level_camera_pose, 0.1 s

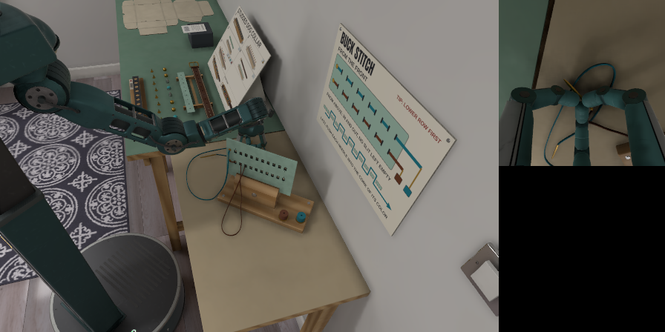R 37 883 893, 0 100 0, 15 0 -99, 4, tips 0 -13 135, 9 5 136, -7 4 136. Base. Camera 889, 3 74 67, 100 -4 0
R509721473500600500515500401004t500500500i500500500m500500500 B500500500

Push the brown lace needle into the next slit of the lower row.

R511718473502600499522499402000t500502499i494497497m505497497
